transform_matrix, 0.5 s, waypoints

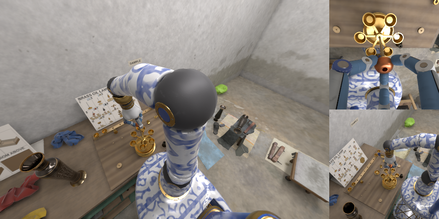R 367 11 318, -7 -11 -99, -45 -89 12, 27, tips 0 -21 145, 19 11 145, -19 11 146. Base. Camera 3 104 826, 53 -40 -75, -60 -80 0
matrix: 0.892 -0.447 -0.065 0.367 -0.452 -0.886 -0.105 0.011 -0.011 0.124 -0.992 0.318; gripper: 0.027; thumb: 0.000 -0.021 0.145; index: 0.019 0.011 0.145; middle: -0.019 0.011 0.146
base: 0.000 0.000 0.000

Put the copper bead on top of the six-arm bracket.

matrix: 0.888 -0.451 -0.092 0.367 -0.460 -0.873 -0.162 0.011 -0.007 0.187 -0.982 0.297; gripper: 0.012; thumb: 0.000 -0.007 0.139; index: 0.000 -0.001 0.135; middle: 0.001 -0.002 0.134
